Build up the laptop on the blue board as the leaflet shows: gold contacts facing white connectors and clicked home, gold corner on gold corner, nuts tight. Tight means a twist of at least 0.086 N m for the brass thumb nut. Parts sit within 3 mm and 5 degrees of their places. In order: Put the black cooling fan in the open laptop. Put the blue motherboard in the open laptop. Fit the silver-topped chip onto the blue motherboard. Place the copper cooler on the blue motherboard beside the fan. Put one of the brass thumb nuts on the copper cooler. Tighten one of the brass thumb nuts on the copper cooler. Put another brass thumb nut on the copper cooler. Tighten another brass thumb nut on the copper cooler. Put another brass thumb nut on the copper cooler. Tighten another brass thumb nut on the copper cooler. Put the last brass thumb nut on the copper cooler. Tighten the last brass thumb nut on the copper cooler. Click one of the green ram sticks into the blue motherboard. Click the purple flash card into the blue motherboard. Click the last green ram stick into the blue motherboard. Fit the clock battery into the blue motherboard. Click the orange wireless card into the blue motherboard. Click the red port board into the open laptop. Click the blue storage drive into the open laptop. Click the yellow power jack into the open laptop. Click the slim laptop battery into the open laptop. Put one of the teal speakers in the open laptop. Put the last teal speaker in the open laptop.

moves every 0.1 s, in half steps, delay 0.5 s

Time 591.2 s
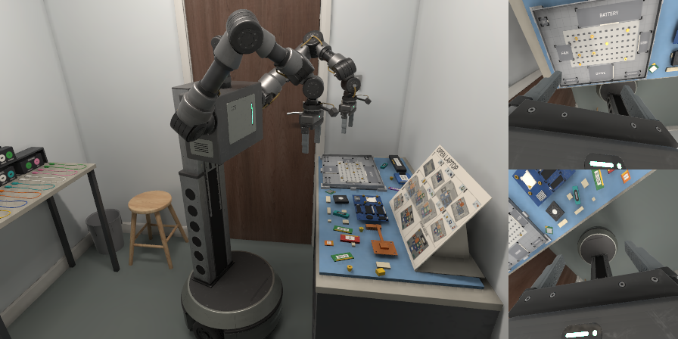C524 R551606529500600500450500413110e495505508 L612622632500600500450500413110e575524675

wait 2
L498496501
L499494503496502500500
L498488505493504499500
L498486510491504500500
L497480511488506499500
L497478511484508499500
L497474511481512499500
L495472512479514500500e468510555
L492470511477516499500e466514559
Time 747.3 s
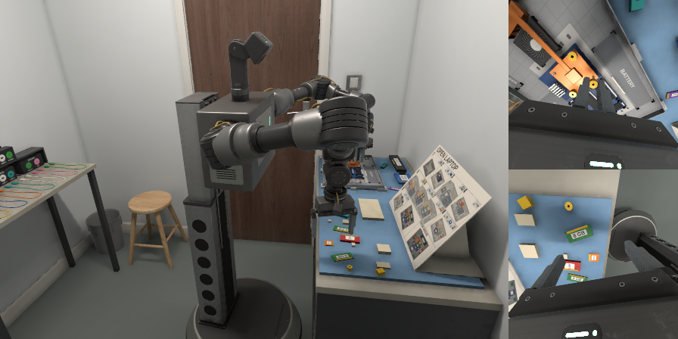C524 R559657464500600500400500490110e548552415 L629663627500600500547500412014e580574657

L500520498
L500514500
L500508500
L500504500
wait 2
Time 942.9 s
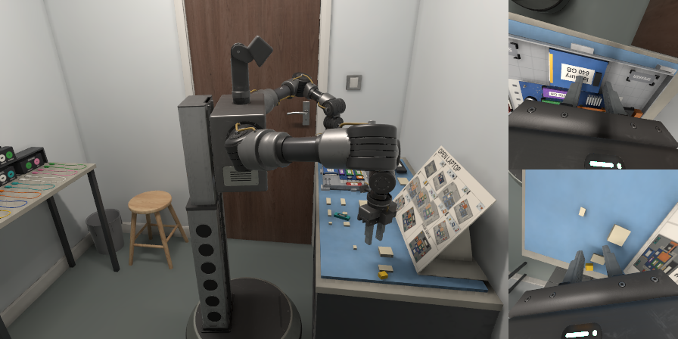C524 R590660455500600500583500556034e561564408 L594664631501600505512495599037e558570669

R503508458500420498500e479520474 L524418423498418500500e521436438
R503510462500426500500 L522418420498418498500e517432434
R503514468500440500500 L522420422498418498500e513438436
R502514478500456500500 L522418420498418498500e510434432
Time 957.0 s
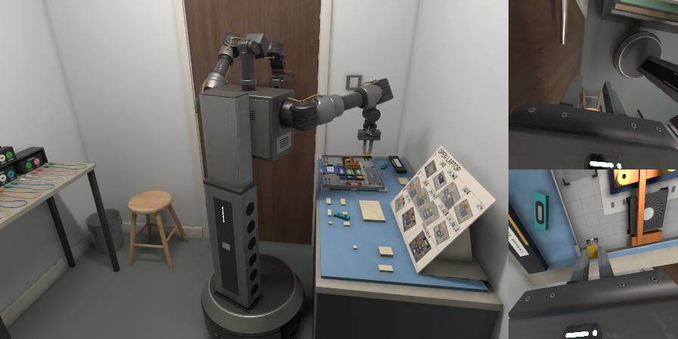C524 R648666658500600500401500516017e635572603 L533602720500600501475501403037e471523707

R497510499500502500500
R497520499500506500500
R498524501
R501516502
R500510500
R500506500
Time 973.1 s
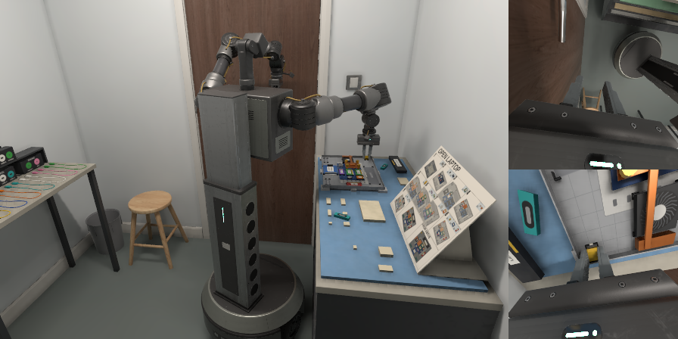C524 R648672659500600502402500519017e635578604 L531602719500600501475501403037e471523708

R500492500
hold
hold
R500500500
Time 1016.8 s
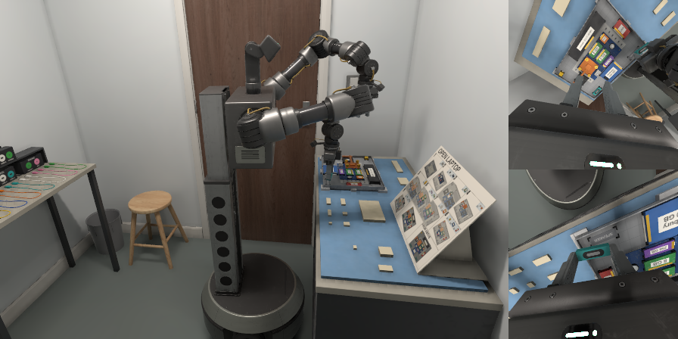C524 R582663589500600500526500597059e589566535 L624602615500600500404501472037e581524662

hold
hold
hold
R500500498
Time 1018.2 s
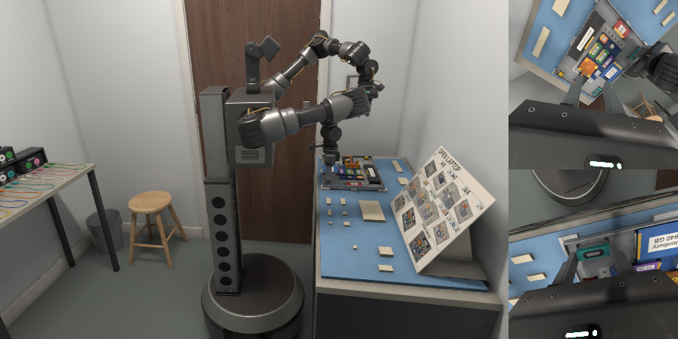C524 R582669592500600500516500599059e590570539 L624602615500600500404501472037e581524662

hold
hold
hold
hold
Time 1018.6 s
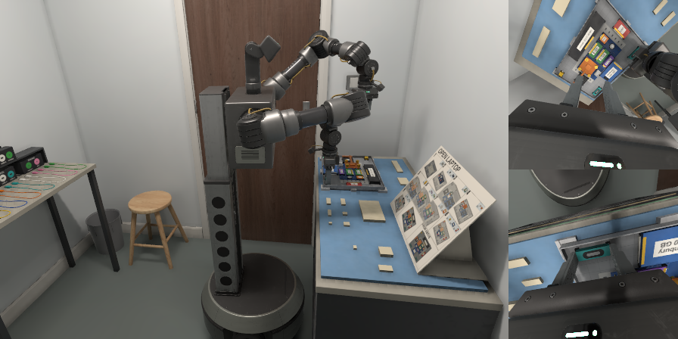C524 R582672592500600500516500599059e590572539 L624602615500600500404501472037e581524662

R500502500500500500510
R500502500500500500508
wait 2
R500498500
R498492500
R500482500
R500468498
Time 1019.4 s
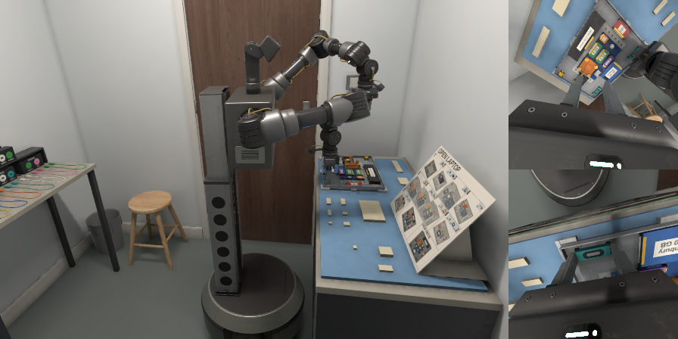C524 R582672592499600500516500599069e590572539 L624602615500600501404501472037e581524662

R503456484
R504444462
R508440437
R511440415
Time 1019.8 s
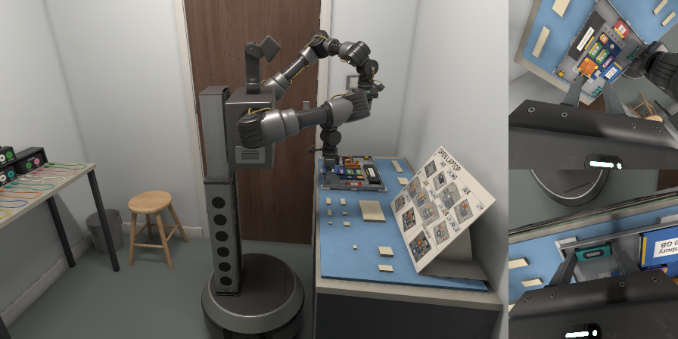C524 R582671592500600500516500599067e590571539 L624602615500600500404500472037e581524662

R514444403e488448401
R514444399
R514448403
R513452409
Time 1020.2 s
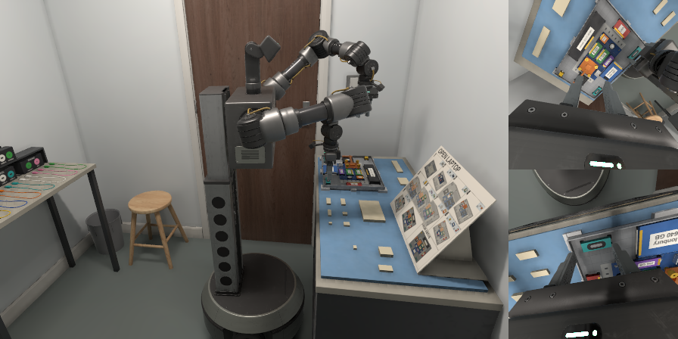C524 R583662588500600500515500599067e589563531 L624602616500600500404500472037e581524662

R510460423
R509468441
R506480462
R503488478
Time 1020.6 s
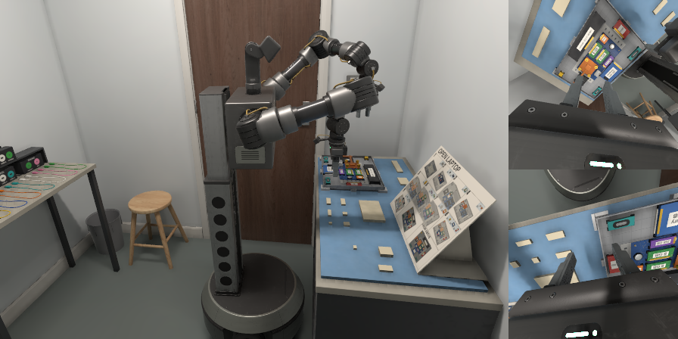C524 R586650569500600501516499599067e586554510 L624602615500600500404500472037e581524662

R501494490
hold
hold
hold
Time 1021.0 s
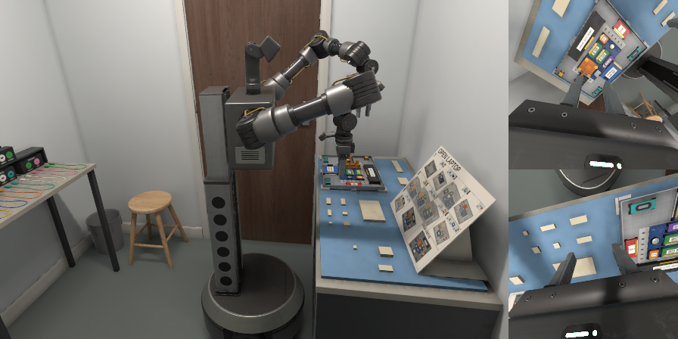C524 R587643555500600501516499599067e582550499 L624602615500600501404501472037e581524662

hold
hold
hold
hold
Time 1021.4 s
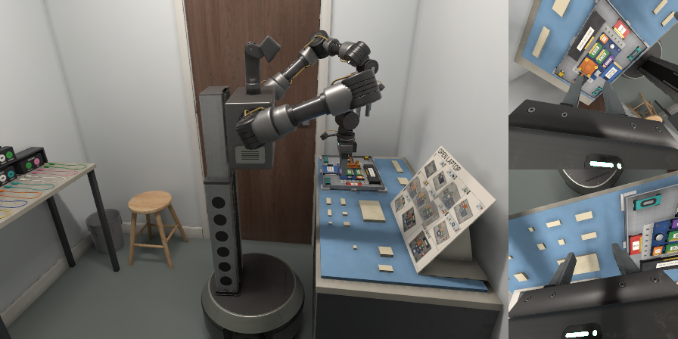C524 R588642552500600500516500599067e581549496 L624602615500600500404500472037e581524662

hold
hold
hold
hold
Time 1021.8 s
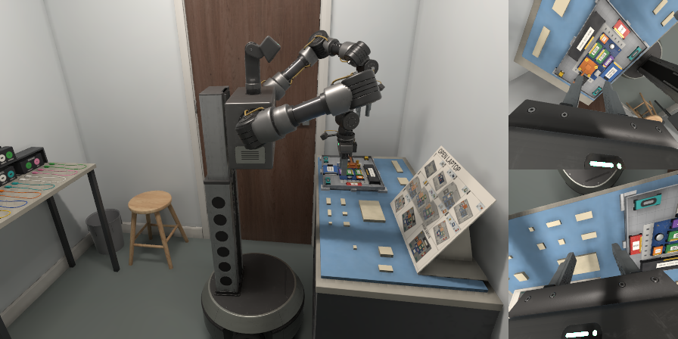C524 R588642552500600500516500599067e581549496 L624602615500600501404501472037e581524662

hold
hold
hold
hold
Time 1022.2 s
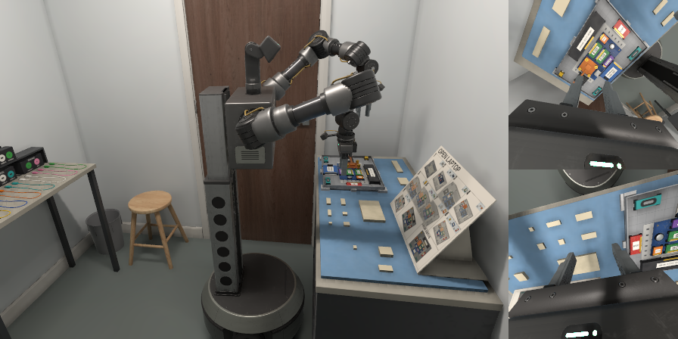C524 R588642552500600500516500599067e581549496 L624602615500600501404501472037e581524662

done
